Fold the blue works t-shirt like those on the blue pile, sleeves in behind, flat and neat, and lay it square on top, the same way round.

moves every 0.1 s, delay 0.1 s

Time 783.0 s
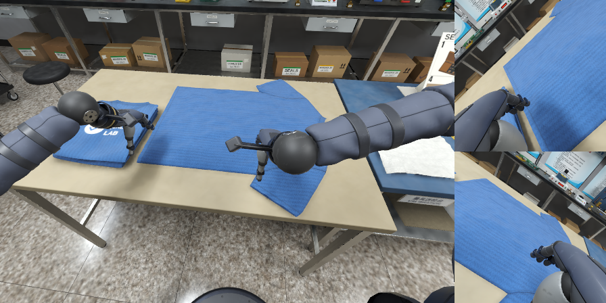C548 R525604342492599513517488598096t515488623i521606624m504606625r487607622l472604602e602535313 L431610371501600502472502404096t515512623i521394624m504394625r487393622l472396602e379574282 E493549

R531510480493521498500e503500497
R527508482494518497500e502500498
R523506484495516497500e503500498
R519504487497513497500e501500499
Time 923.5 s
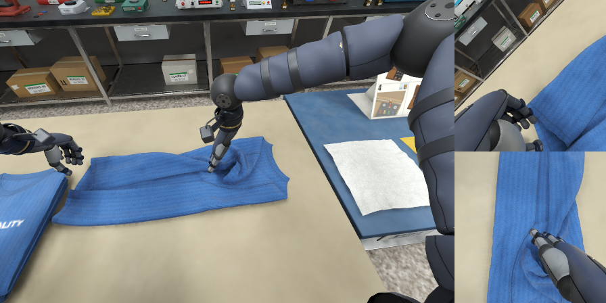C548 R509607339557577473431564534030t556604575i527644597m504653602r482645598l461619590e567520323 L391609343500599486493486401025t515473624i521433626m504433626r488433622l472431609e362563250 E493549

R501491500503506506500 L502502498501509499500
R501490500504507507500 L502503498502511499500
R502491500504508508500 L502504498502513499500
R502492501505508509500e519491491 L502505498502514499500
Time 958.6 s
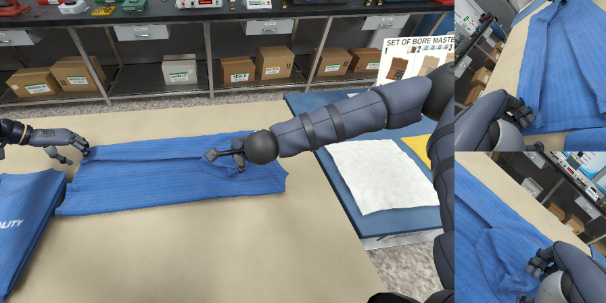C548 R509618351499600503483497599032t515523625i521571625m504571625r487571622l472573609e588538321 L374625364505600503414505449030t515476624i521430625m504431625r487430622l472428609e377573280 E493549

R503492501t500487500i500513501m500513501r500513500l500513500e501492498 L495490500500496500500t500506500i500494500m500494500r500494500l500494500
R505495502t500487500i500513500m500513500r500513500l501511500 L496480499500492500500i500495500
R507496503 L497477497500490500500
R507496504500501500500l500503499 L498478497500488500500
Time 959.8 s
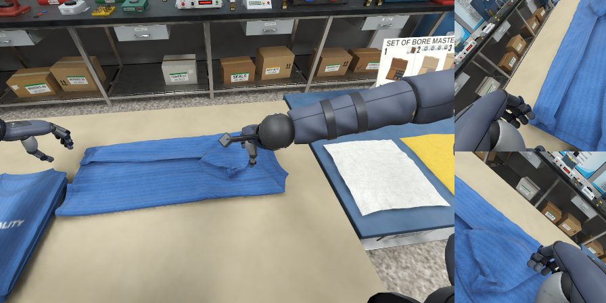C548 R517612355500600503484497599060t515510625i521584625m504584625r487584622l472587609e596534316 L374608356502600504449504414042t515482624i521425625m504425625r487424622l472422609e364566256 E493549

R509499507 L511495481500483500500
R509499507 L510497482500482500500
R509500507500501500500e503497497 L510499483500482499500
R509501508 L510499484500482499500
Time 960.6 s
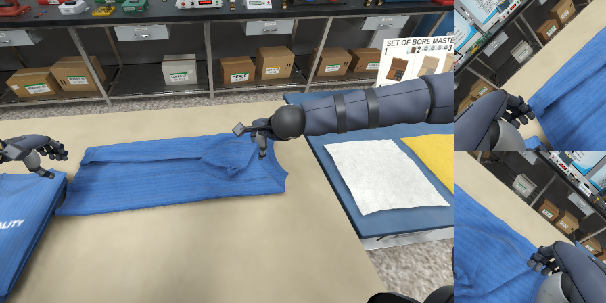C548 R525612362500600503486497599060t515510625i521584625m504584625r487584622l472587609e601533313 L382605341499600505501505400042t515482624i521425625m504425625r487424622l472422609e359554237 E493549

R507502508500501500500 L509500486500483500500
R506502507 L509500486500483500500
R505502505500501500500 L509500487500483500500
R504503503 L509500488500484500500
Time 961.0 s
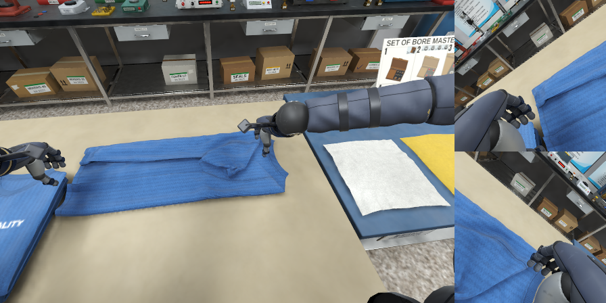C548 R529613366500600503487497599060t515510625i521584625m504584625r487584622l472587609e602534312 L386605334498600505527505404042t515482624i521425625m504425625r487424622l472422609e359552235 E493549

R503504502 L508500489500485500500
R502506501 L508500489500485499500
R501507500 L508500489500486499500
R500509499 L507500490499486500500
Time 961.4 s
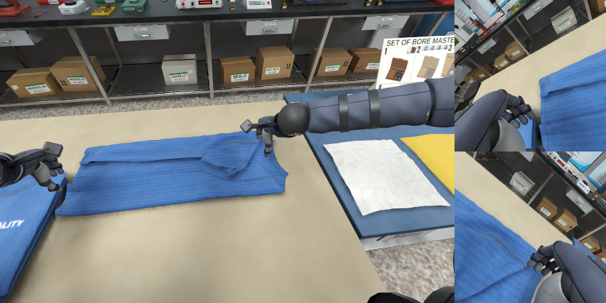C548 R530615367500600502488497599060t515510625i521584625m504584625r487585622l472587609e603535312 L390605329498600505549506413042t515482624i521425625m504425625r487424622l472422609e359554236 E493549

R500509500 L507500491499487500500
R500509500 L507500492500489500500
L504500495500494500500
R500501500 L501500498499498500500
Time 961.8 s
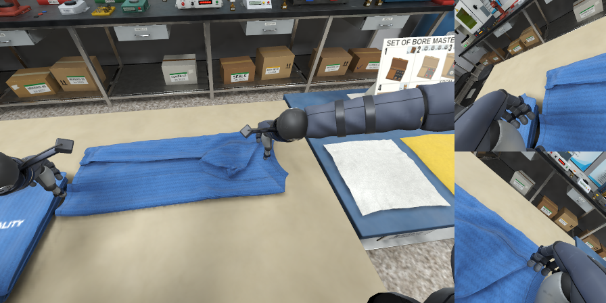C548 R530619367500600502488498599060t515510625i521584625m504584625r487585622l472587609e602538313 L393605325497600504565505424042t515482624i521425625m504425625r487424622l472422609e360557240 E493549

Re497495501
Le499497500
hold
hold
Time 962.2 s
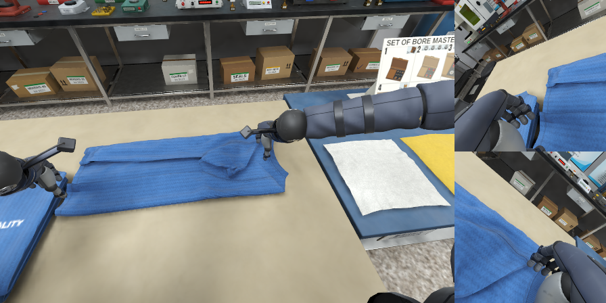C548 R530619367500600503488497599060t515510625i521584625m504584625r487585622l472587609e602536313 L393605324497600503566505425042t515482624i521425625m504425625r487424622l472422609e360557241 E493549

R502502499
R503504499
R503506499
R503507498
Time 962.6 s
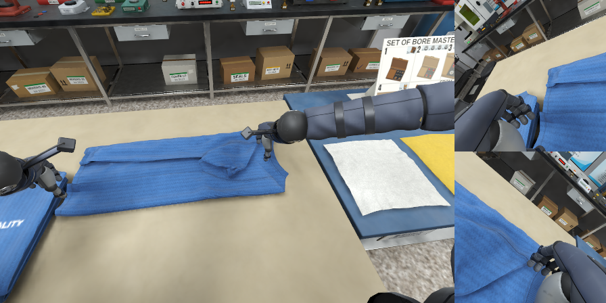C548 R531620367500600503488497599060t515510625i521584625m504584625r487585622l472587609e602537313 L393605324497600503566505425042t515482624i521425625m504425625r487424622l472422609e360557241 E493549

R503508499499500500500
R503508499
R502509499
R501509499
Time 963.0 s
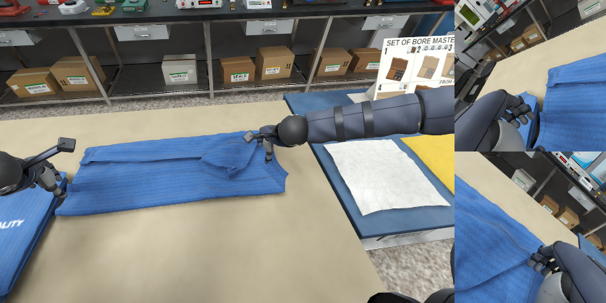C548 R532623366500600502488498599060t515510625i521584625m504584625r487585622l472587609e603539313 L393605324497600503566505425042t515482624i521425625m504425625r487424622l472422609e360557241 E493549

R500509500
R500508501
R500506500
R500505500
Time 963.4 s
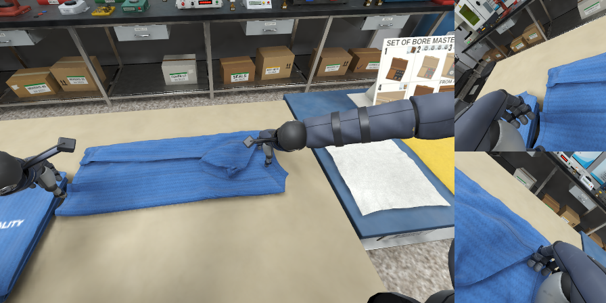C548 R532627366500600502488498599060t515510625i521584625m504584625r487585622l472587609e602542313 L393605324497600503566505425042t515482624i521425625m504425625r487424622l472422609e360557241 E493549

hold
hold
hold
R502502500
R504501500
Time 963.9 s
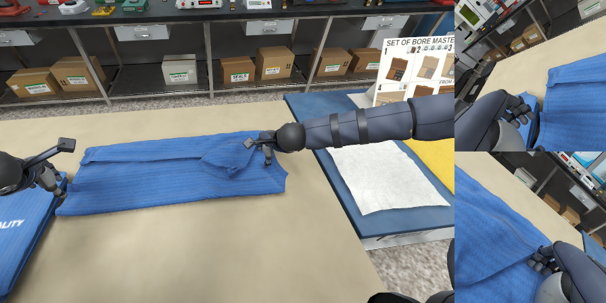C548 R532628366500600501488498599060t515509624i521584625m504584625r487585622l472587609e602542313 L393605325497600504566505425042t515482624i521425625m504425625r487424622l472422609e360557241 E493549

R506501500
R506502501
R507501501
R508501501
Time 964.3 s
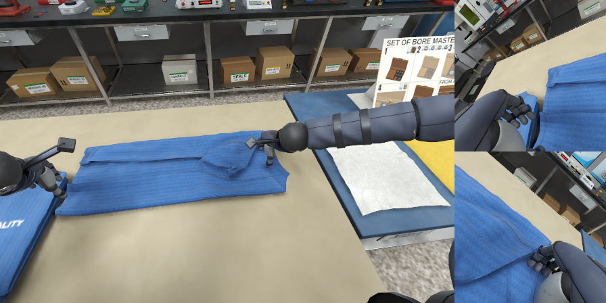C548 R534628366499600501488498599060t516509625i521584625m504584625r487585622l472587609e603542313 L393605325497600504566505425042t515482624i521425625m504425625r487424622l472422609e360557241 E493549

R509501501
R509501501
R508501501
R508501501
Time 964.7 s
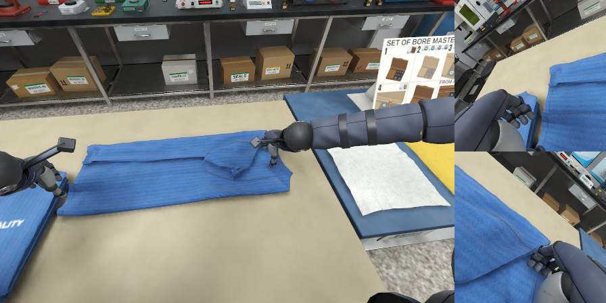C548 R537628367500600501488499599060t516509625i521584625m504584625r487585622l472587609e606542311 L393605325497600504566505425042t515482624i521425625m504425625r487424622l472422609e360557241 E493549

R509501501t498500499e506506495
R509501501e509508493
R508501501
R506501501
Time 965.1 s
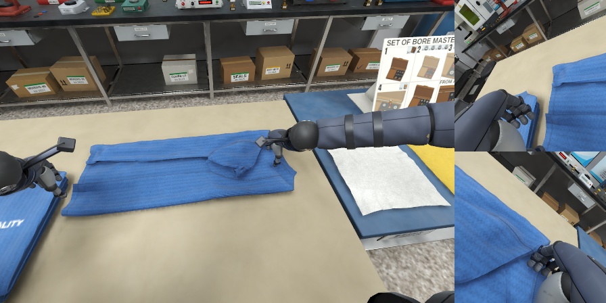C548 R541627367500600501488499599060t515509624i521584625m504584625r487585622l472587609e609544308 L393605325497600504566505425042t515482624i521425625m504425625r487424622l472422609e360557241 E493549

R505500500
R504500500 L500500500
Rt498500501
R501501501
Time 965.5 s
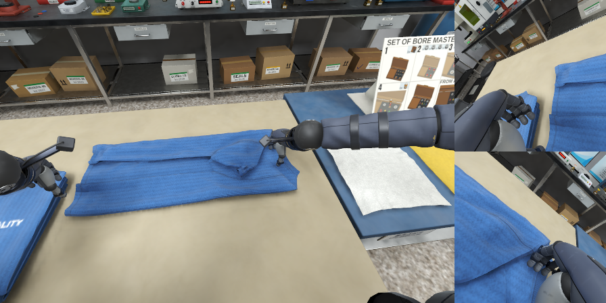C548 R543627367500600501488498599060t515509624i521584625m504584625r487585622l472587609e610544307 L393605325497600504566505425042t515482624i521425625m504425625r487424622l472422609e360557241 E493549

Rt499500501
hold
R501501500
R503501500
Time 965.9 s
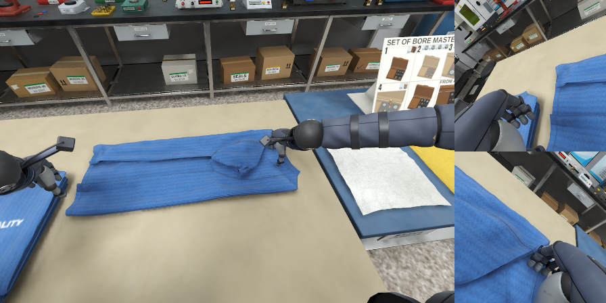C548 R543627367500600501488499599060t515509625i521584625m504584625r487585622l472587609e610544307 L393605325497600504566505425042t515482624i521425625m504425625r487424622l472422609e360557241 E493549

R505501500
R506501500
R506500500t500503500i500496500m500496500r500496500l500495500
R504495500t500509499i500495500m500495500r500495500l500494500
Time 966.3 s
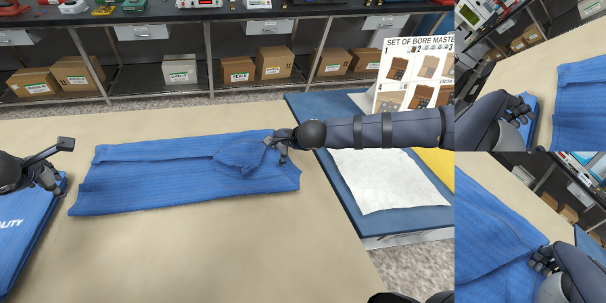C548 R545627367500600501488499599060t515509625i521584625m504584625r487584622l472587609e611544306 L393605325497600504566505425042t515482624i521425625m504425625r487424622l472422609e360557241 E493549

R501489501500498500500i500495500
R499485501500496500500t500504500i500495500m500495500r500495500l500495500
R499484500501495500500t500499500i500499500m500499500r500494500l500495500
R499484501501493500500t501515498i500491499m500495499r500494500l500495500
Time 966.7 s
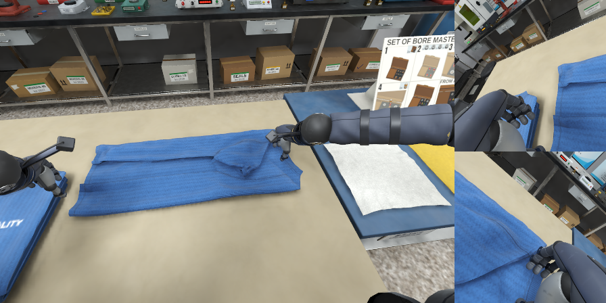C548 R545622367500600501484499599046t515517624i521578625m504578625r487578622l472579609e613542304 L393605324497600503566505425042t515482624i521425625m504425625r487424622l472422609e360557241 E493549

R498484503500491500500t500502500i500498500m500498500r500499500l500499500e503488496
R496485504500490500500t501513498i500493499m500496499l500501500e502488497
R494485505501489500500t500494501i500502501m500500501e499489499
R494486507501490500500e497492501
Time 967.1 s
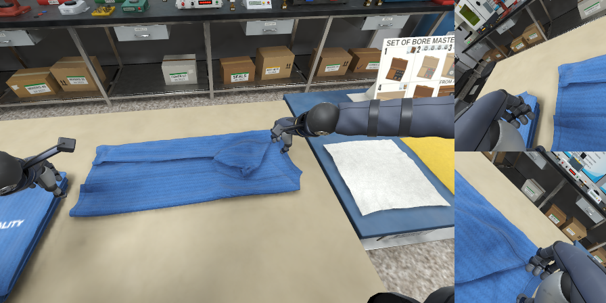C548 R544616369500600502471498596033t515525623i521572625m504575625r487576622l472577609e614538303 L393605325497600503566505425042t515482624i521425625m504425625r487424622l472422609e360557241 E493549

R493487508500491501500e498495501
R493489507500491501500i500501500e499500501
R494491507501492500500e500502501
R497495504
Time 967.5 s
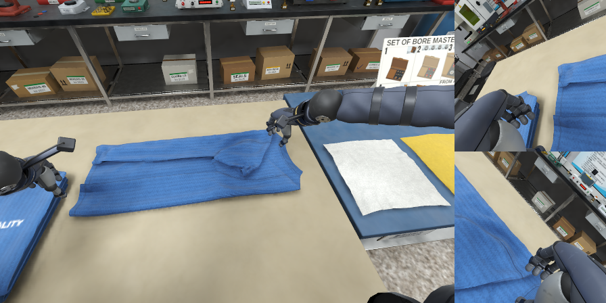C548 R541611372499600503457497590041t515519624i521575626m504576626r487576622l472577609e613536303 L393605324497600503566505425042t515482624i521425625m504425625r487424622l472422609e360557241 E493549

R499498501500499500500
hold
hold
hold
L501500501
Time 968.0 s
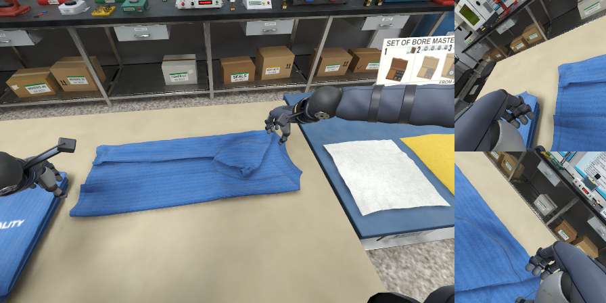C548 R541610373499600503455497589042t515519624i521575626m504576626r487576622l472577609e613536303 L393605324497600503566505425042t515482624i521425625m504425625r487424622l472422609e360557241 E493549

R499500500 B500500502
R498500501500499500500 L501500501 B500500503
R497500501 L501500501 B500500505
R496500500 L502500502500501500500 B500500506
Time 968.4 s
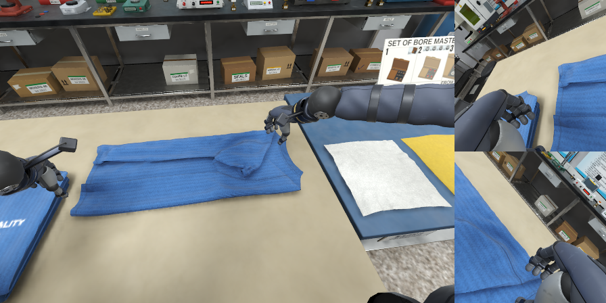C548 R540610373499600503455497589042t515519624i521575626m504576626r487576622l472577609e613536303 L393605325497600503566505425042t515482624i521425625m504425625r487424622l472422609e360557241 E493549

R497500501 L503500502 B500500507
R497500501500499500500 L504500503500501500500 B500500508
L504500505500502500500 B500500509
R498500500 L505500506 B500500511
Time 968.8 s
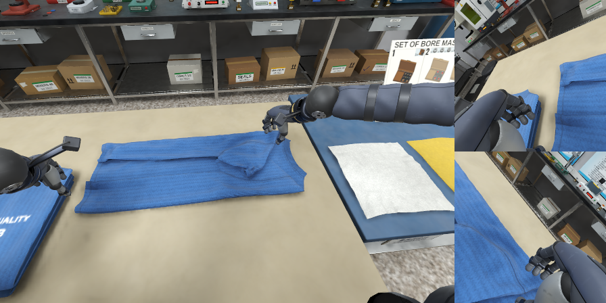C548 R539610373499600503454497589042t515519624i521575626m504576626r487576622l472577609e612536304 L395606326497600504565505424042t515482624i521425625m504425625r487424622l472422609e360559243 E493549

R497500501 L506500506500502500500 B500500512
R497500501 L507500507 B500500512
R498500500500499500500 L508500508500502500500 B500500513
R498500500 L509500509500503500500 B500500514
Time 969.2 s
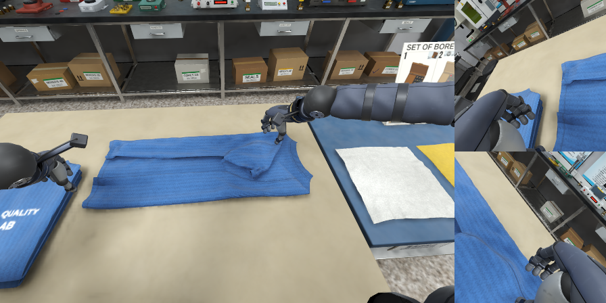C548 R538610374499600503454497589042t515519624i521575626m504576626r487576622l472577609e611536305 L398606329497600504563505422042t515482624i521425625m504425625r487424622l472422609e361561247 E493549

R497500501 L510499509500503500500 B500500516
R497500501 L510499510501503500500 B500500517
R497500500 L511500510501503500500 B500500517
R498500500500499500500 L512501511500503500500 B500500518
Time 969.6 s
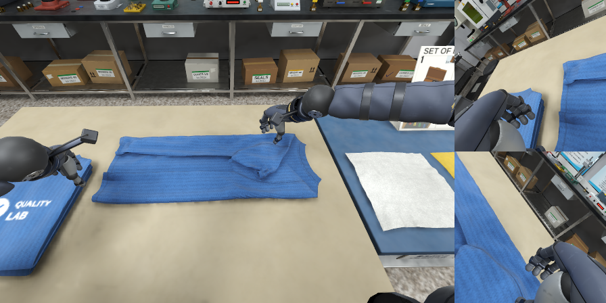C548 R536610374499600503453497588042t515519624i521575626m504576626r487576622l472577609e611536305 L402605333497600504559505420042t515482624i521425625m504425625r487424622l472422609e363565252 E493549

R499500500 L513500511500503500500 B500500519
R498500500 L514499512500503500500 B500500520
L515500512500504500500 B500500520
R498500500 L515500512500504500500 B500500521
